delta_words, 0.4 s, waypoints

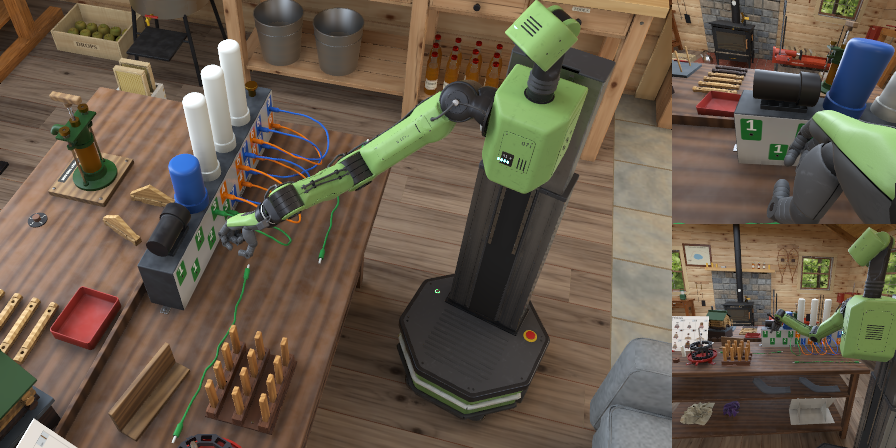R -253 1357 1049, -22 91 -35, -83 1 55, 10, tips 18 29 106, 18 64 108, 6 44 74, -10 40 66. Base. Camera 2345, 0 76 65, 100 0 0

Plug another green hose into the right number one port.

R right 2 up 1 near 1 tipaway 0 close 1t500500500i500500500m500500500r500500500 B518500486
